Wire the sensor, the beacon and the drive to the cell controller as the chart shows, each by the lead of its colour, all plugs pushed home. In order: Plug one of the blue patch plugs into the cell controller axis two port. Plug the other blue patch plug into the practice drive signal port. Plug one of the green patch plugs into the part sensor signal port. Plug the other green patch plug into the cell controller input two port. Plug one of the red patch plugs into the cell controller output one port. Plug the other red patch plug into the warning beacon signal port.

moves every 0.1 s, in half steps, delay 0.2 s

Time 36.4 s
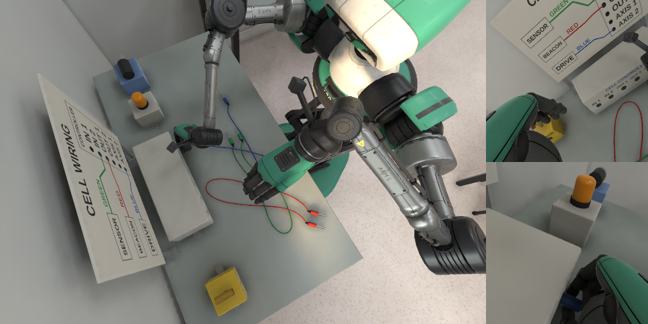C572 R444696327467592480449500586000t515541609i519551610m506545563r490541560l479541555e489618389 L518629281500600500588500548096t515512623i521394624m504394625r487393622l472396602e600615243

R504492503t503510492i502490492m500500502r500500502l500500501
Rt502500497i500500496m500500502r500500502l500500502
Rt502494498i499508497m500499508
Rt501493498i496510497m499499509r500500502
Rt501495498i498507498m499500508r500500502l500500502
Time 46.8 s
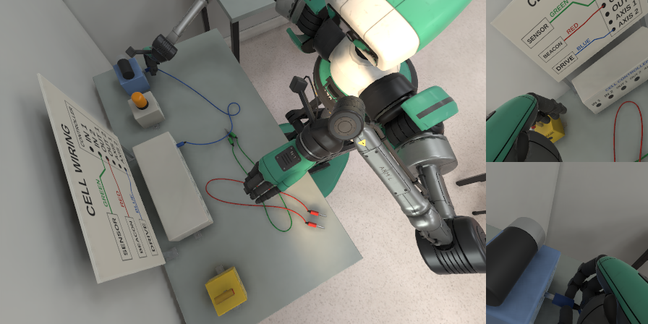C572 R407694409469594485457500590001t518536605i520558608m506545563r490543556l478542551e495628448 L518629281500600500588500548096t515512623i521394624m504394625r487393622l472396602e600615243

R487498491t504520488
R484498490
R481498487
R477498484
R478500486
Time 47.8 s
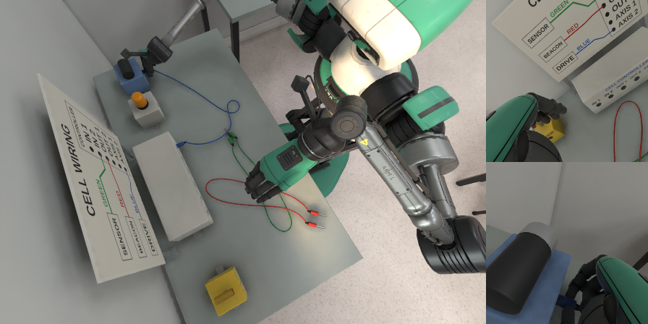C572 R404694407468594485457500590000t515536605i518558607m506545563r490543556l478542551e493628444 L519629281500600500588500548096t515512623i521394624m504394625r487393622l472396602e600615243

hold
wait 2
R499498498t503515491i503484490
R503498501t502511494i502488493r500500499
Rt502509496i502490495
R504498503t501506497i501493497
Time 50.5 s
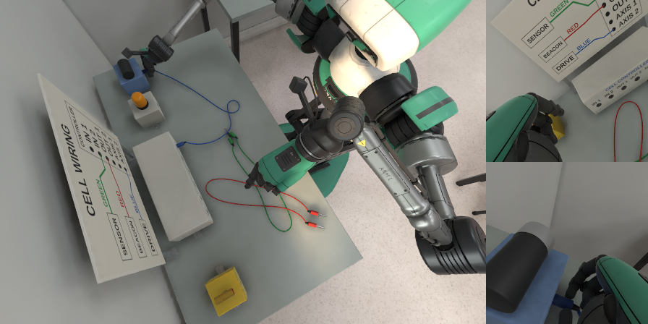C572 R405694408468594485456500590005t517533606i519561608m506545563r490543557l478542551e494628446 L518629281500600500588500548071t515512623i516395624m506456575r490460568l478462563e600615243

R526464508500496500500i500502500m500500502r500499501l500499501 L490534536506500504500t500488501i500512501r500500499
R545442507500488500500i499502500m500499506r500498504 L482556555509502505500t500489500i499513496
R562430504500480500500r500499504l501498505 L477568568511502506500t500490494i499513487
R571428500500470500500t500499501m500500506r500499504l501499504 L475574574514502507500t500488487i501513483
R575432496501462502500m500500506l501498504 L475574574515502508500t500488484i501510487e467518505
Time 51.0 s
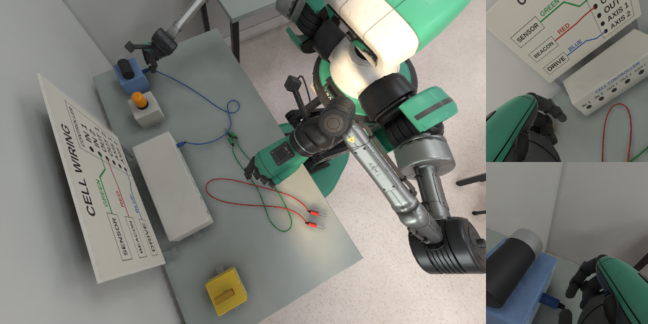C572 R412685409469594483451500587007t517532606i518563608m506544566r490542559l478541552e501628456 L515638290498600505588500548049t515498624i515411623m506457575r490460566l479461560e595618244

R579434489500458500500r500500502l500499504 L477574573515502508500t501490487i502510494
R582436486500454500500m500500502r500500502l500500504 L476574571515500508500t501489493i501510499
R583440483500448500500m500500501 L475578569515500508500t501489497i501511500
R582442481498446501500m500500501r500500502 L472578568512502507500t501488499i500505500
R581444480497446499500 L474578567512502507500i501505500
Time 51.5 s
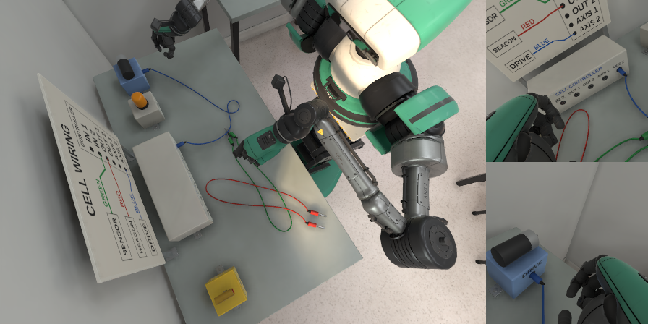C572 R430669407475593474426499568008t517531607i518563608m506544573r490541563l479539558e514632469 L508656308492598516588500547025t516482607i517428608m506457575r490460566l479461560e586623245

R580446478499446498500r500500502e546538523 L473578566514502507500e454538519
R578450477500446500500r500499501 L472580564514502507500t500501500i500501499e456540523
R566460480500456500500 L470584558512500507500t500501498i501507497m500500498r500500499l500500499e456546525
R546472485499470498500r500499501 L469586552511500508500t500502500i500501500m500500499r499500500e460552528
R527484492499484498500 L473578537507500506500t500499500i500501500r499500500
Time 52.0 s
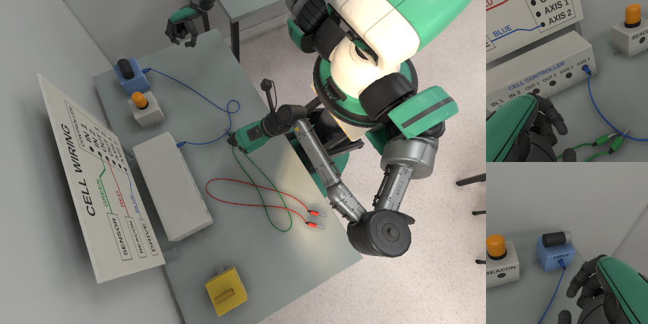C572 R452655401490593465403499525008t517531607i518563608m506543574r490541565l478539560e527641477 L500677326487595528589499545009t517470606i518436608m506457575r490460566l479461560e573633250

L480556518504500503500t501492498i501505498m500500499r500500498l500500498
L486532504t500499500i499499500m500500501r501500500l500500501
L495512498t500499501l500500501
L499502498i499496502
hold
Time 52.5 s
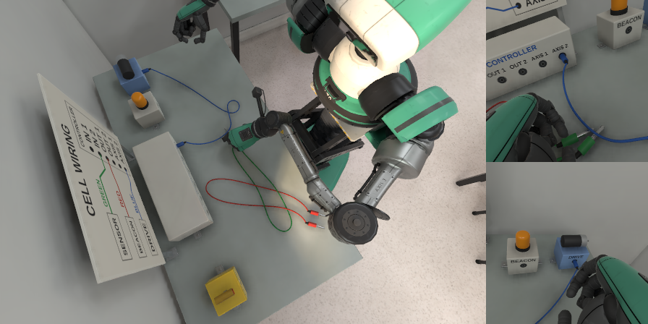C572 R459651399495593463401500512008t517531607i518563608m506543574r490540566l479539560e530644478 L494694335484593533589500545003t518467605i519441606m506457573r490460565l478461558e566643255

hold
L490512493500496500500
L481526487501492502500
L481534487501492502500
L484530490500492500500
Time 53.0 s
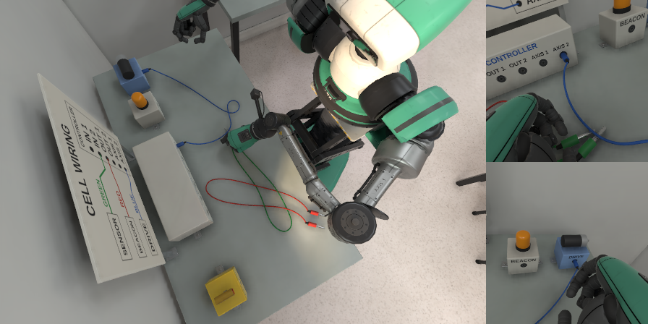C572 R459651399496593463401500512008t517531607i518563608m506543574r490540566l479539560e530643478 L493696334483593533589500546007t517469607i518437608m506457574r491460566l478461560e566644255

L482522491e495504504
L481514489
L481510489
L484512490
L489510494
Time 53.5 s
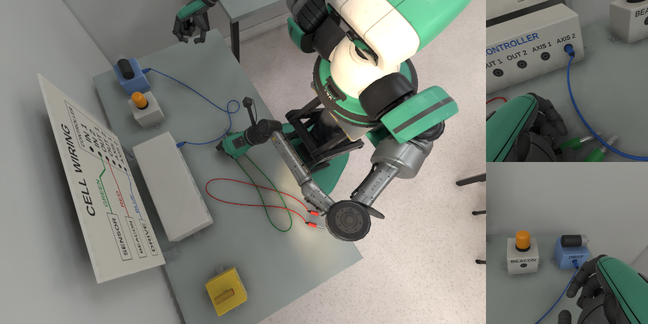C572 R459651399495593463401500512008t517531607i518563608m506543574r490540566l479539560e530643478 L488702331481593532586500550007t517469607i518437608m506457574r491460566l478461560e565647257

L494510496
L499508498
Lt500501500
R499500498
hold
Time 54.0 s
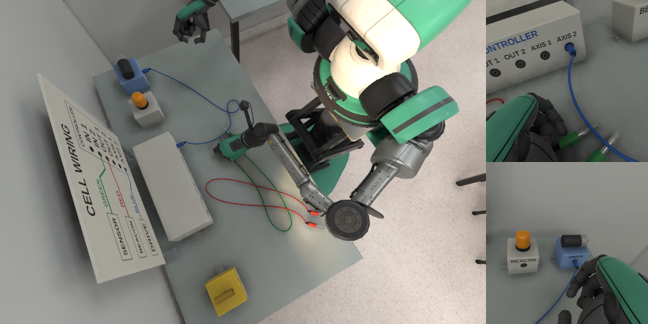C572 R459651399495593463401500512008t517531607i518563608m506543574r490540566l479539560e530643478 L486704329481593532587500550007t518469606i518437608m506457574r491460566l478461560e565648257

hold
L500502500500488500500t499499500i500501500
L501502502500480500500t499495500i500505500
L501502502500484500500
hold
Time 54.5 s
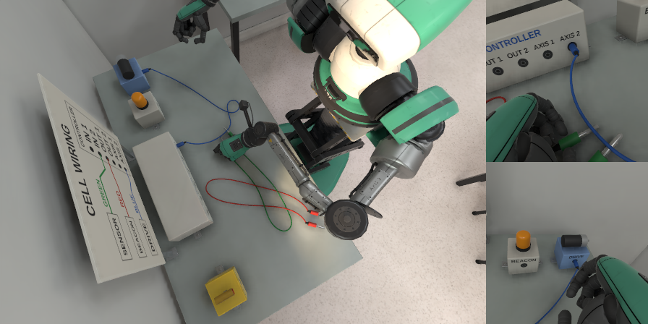C572 R459651399495593463401500512008t517531607i518563608m506543574r490540566l479539560e530643478 L486704329479593531584500555007t517469606i518437608m506457574r491460566l478461560e565649258

Lt500501500i500501500
L499500498t501498499i501504498m500500499r499500499l501500499
L504494494t501495498i501506497m500500497r499500497l501500497
L510484484500498500500t501493497i501507496e511486486
L519472465500494500500t501495498i501505498m500500497r500500497e526478475
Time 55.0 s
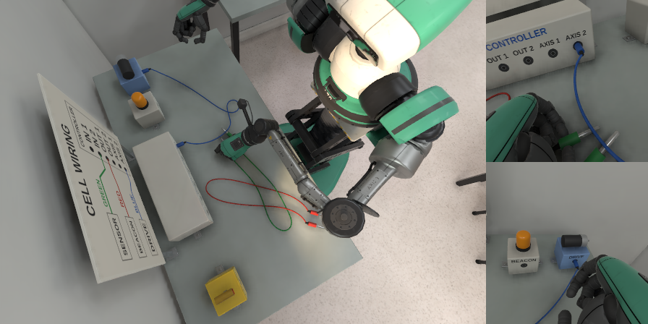C572 R459651399496593463401500512008t517531607i518563608m506543574r490540566l479539560e530643478 L486704329478593530581500559003t518467606i518441608m506457574r490460565l479461559e564649259

L527464445500488500500t500498499i500503499m500500497r500500497l501500497e539478466
L536460426500478500500m500500497e550478461
L541466412500468500500t500497499m500500497r500500497e556482460
L540470406500462500500t500496498i501504498m500500497l500500498e559484466
L539474404500460500500t500495498i501505497m500500497r500499498l500500498e559486470
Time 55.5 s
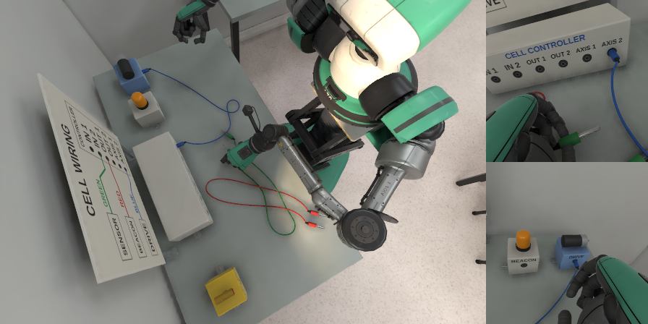C572 R459651399496593463401500511008t517531607i518563608m506543574r490540566l479539560e530643478 L492696316474593527573501568002t518466606i518442608m506457569r490460561l479461555e572645252

L538478403501458497500i501506497m500500497r500499498e556486474
L540482402501456497500t501494498r500499498l500499498e555488476
L537484401499454498500t501493497i501506497m500499498r500499498e552490480
L535486400500454500500i501507497e550492485
L534490398500454500500r500499499l500499499e548496489
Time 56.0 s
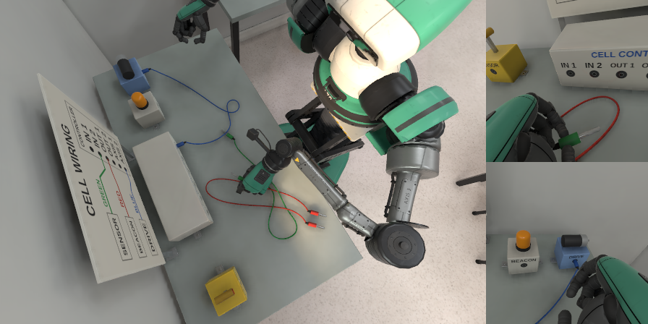C572 R459651399496593463401500512008t517531607i518563608m506543574r490540566l479539560e530643478 L503690290466592517543500590001t517466606i518442607m507457565r490459558l479460552e587641244

L534492398499454498500m500499499r500499499e542494491
L531494397499452498500i501506497l500499499e536492492
L529496398499452498500i501507496r499499499
L527500397499452498500
L522502397500454500500i501506497
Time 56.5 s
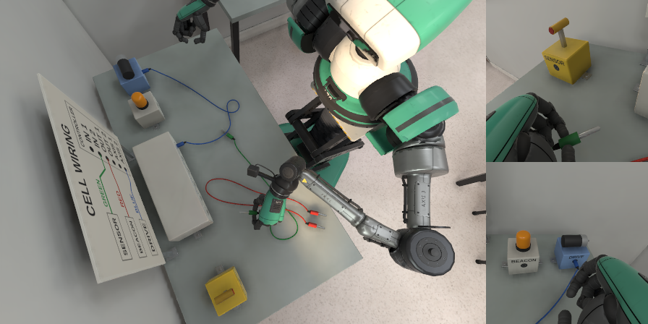C572 R459651399496593463401500512008t517531607i518563608m506543574r490540566l479539560e530643478 L512688262462592501501499600002t517466606i518442608m506455563r490458556l478459551e600639241

L520508396500456500500t501496498i501504498r500499500
L513512397498458501500t501497499m500500501r500500501l501500501e503498501
L502520406497464499500i501503499m500501502r500500502
L493526419499472498500l501501502
L488528446500484500500t500496498i500504498
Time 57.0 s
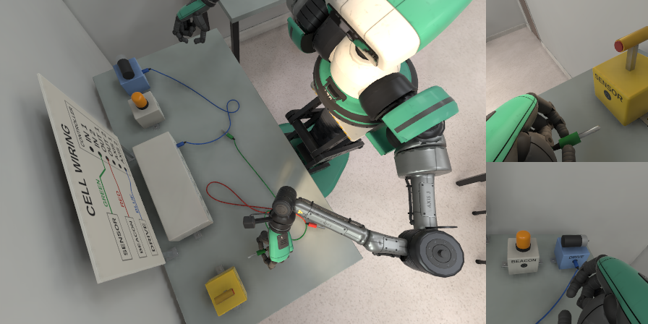C572 R459651398495593463401500512008t517531607i518563608m506543574r490540566l479539560e530643478 L517690234465593486462499592002t518466606i519442608m506455563r490457556l478458551e605640240

L485520472t500495498i500505497m500500499l500500499
L491510491t500494498i501506497m500499499r500500499l500499499
L497502499t500497499i501504498
hold
Lm500500501r500500501l501501501
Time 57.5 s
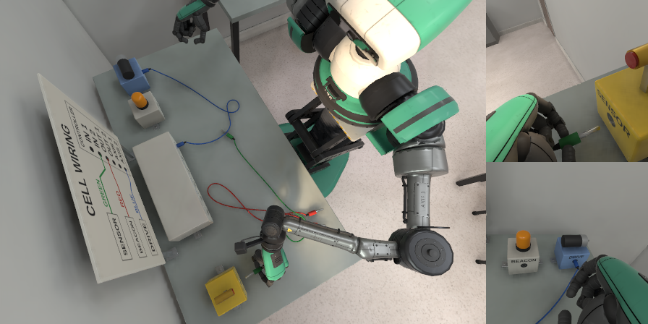C572 R459651398496593463401500512008t517531607i518563608m506543574r490540566l479539560e530643478 L514695224467593483453499588002t518466606i518442608m506455564r490458557l478458551e601641241

Li500503498m500501502
hold
hold
hold
hold
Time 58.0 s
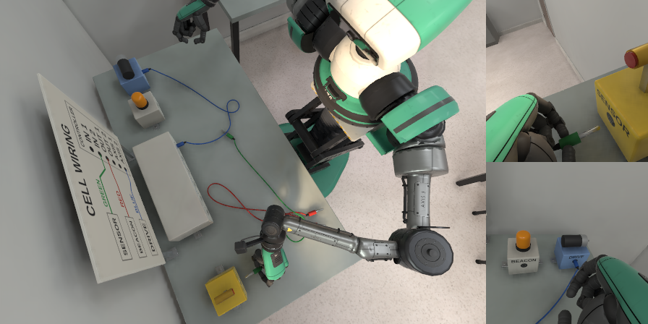C572 R459651398496593463401500512008t517531607i518563608m506543574r490540566l479539560e530643478 L514695224466593483453500588002t518466606i518442608m506456565r490458558l479459552e601641241

hold
hold
hold
hold
hold
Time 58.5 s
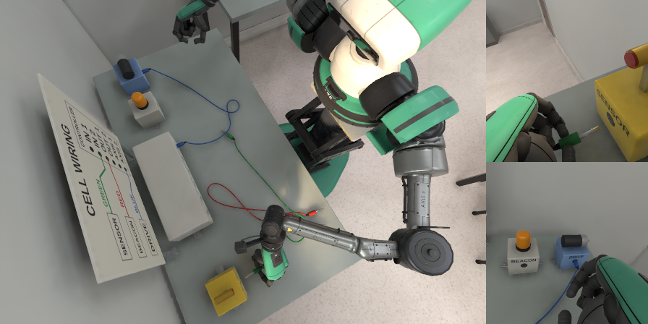C572 R459651399496593463401500512008t517531607i518563608m506543574r490540566l479539560e530643478 L514695224466593483453500588002t518466606i518442608m506456566r490458558l479459552e601641241

hold
hold
hold
hold
hold
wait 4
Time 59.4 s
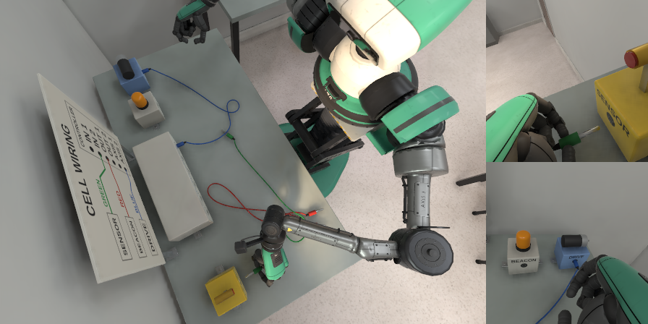C572 R459651399496593463401500512008t517531607i518563608m506543574r490540566l479539560e530643478 L514695224466593483453500588002t518466606i518442608m506456566r490458558l479459552e601641241

hold
hold
hold
hold
hold
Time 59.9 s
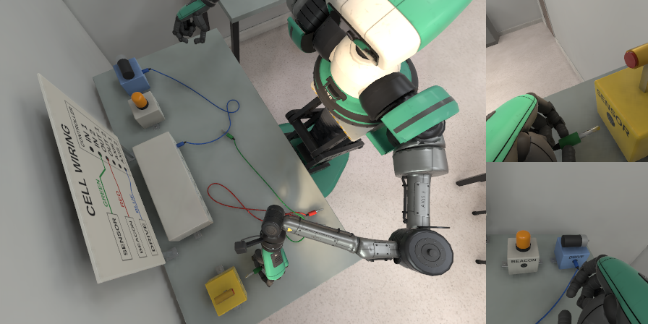C572 R459651399496593463401500512008t517531607i518563608m506543574r490540566l479539560e530643478 L514695224466593483453500588002t518466606i518442608m506456566r490458558l479459552e601641241

hold
hold
hold
hold
hold
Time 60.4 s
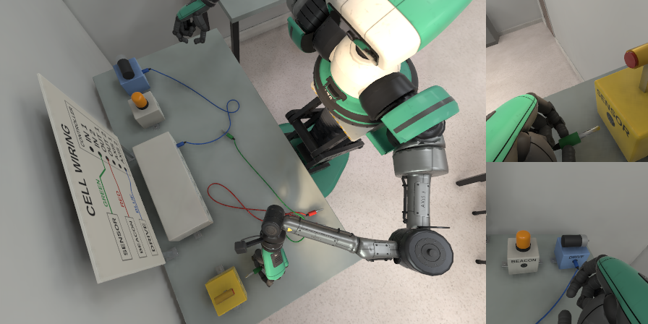C572 R459651399496593463401500512008t517531607i518563608m506543574r490540566l479539560e530643478 L514695224466593483453500588002t518466606i518442608m506456566r490458558l479459552e601641241

hold
hold
hold
hold
hold
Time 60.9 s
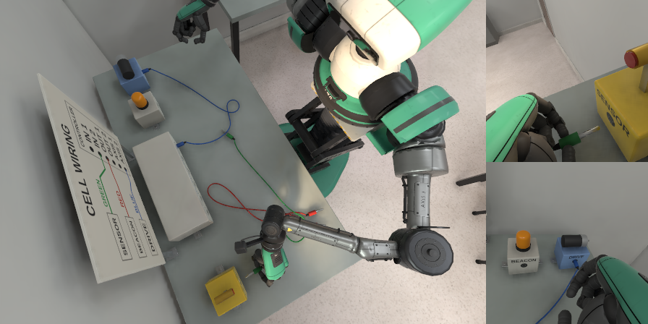C572 R459651399496593463401500512008t517531607i518563608m506543574r490540566l479539560e530643478 L514695224466593483453500588002t518466606i518442608m506456566r490458558l479459552e601641241

hold
hold
hold
hold
hold
hold
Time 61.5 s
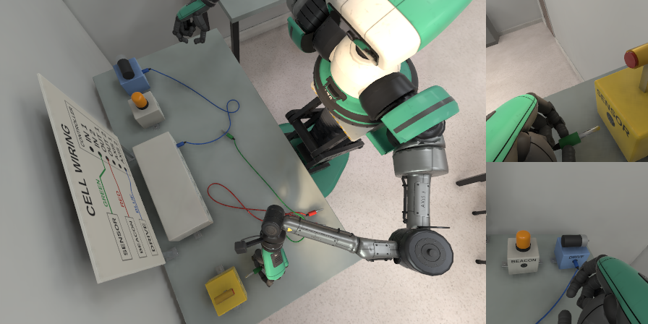C572 R459651399496593463401500512008t517531607i518563608m506543574r490540566l479539560e530643478 L514695224466593483453500588002t518466606i518442608m506456566r490458558l479459552e601641241

L493498490503500496500
L484498481503500492500
L483498483
L489498490
L491498495
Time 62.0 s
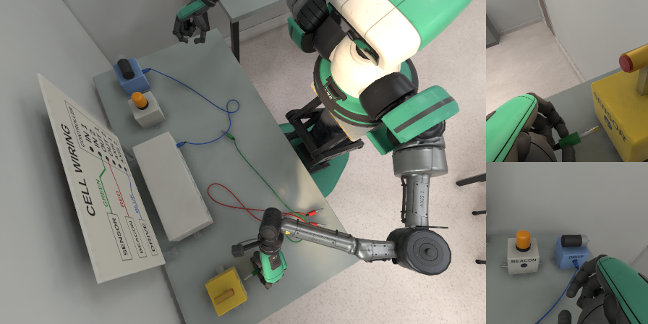C572 R459651399495593463401500512008t517531607i518563608m506543574r490540566l479539560e530643478 L513695222469594484453500588002t518466606i518442608m506456566r490458558l479459552e599641241

L491498495
L491500495
L491500495
L494500496
hold
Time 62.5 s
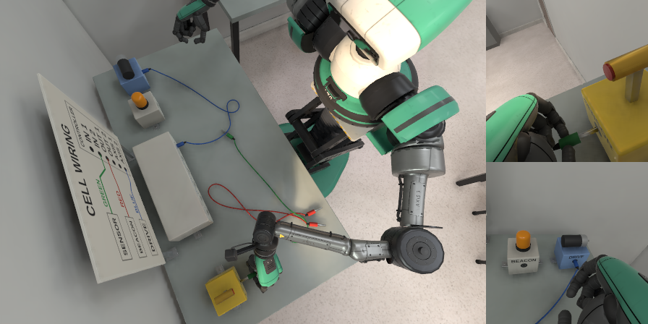C572 R459651399495593463401500512008t517531607i518563608m506543574r490540566l479539560e530643478 L510695220470594484453500588002t517466606i518442608m506456566r490458558l479459552e596641242

hold
hold
L500500500t501494497i501505497r500501501l500500501
L498502501t502490496i502509496r500501500
L496502500t502490495i502509495m500499499r500500499l500499499
L492500497m500499498r500499498
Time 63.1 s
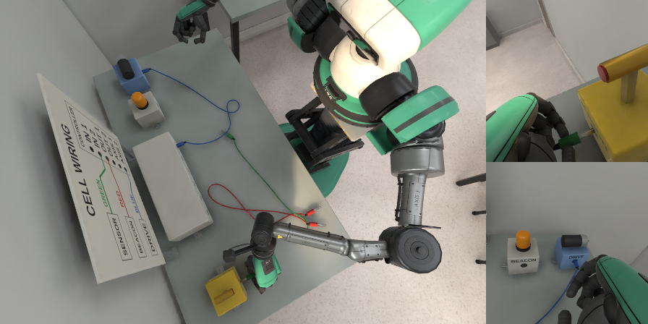C572 R459651399496593463401500512008t517531607i518563608m506543574r490540566l479539560e530643478 L509695220470594484453500588002t517466606i518442608m506456566r490458559l479459553e596642242

L489500496t502490495i502510495
L487500495t502488494i502512494m500500498
L484500494t502486493i502514492r500499499l500500499
L483500492t503484491i501516490
L483500492t504482490i502518488
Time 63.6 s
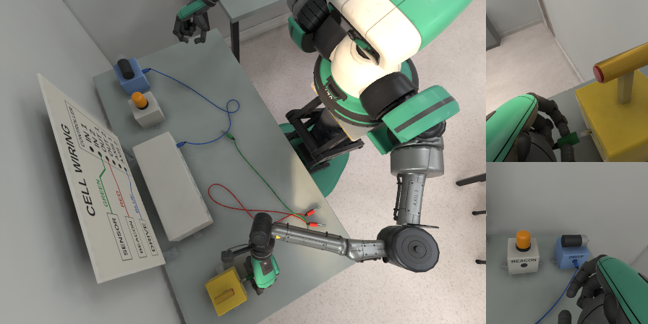C572 R459651399495593463401500511008t517531607i518563608m506543574r490540566l479539560e530643478 L508695219470594484452500588001t516464605i520442608m506455563r490457557l478458551e594642242

L486502493t505481488i503519487
L486500493t505481489
L482500491i504519488
L478502491e484494503
L474502488
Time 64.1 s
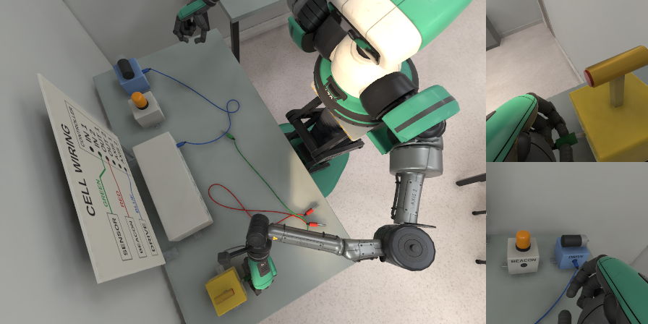C572 R459651399495593463401500512008t517531607i518563608m506543574r490540566l479539560e530643478 L506695218470594484453500588000t516464605i519442607m506455563r490457556l478458551e592642243

L474502486
L477502489
hold
L489502494
L496502495
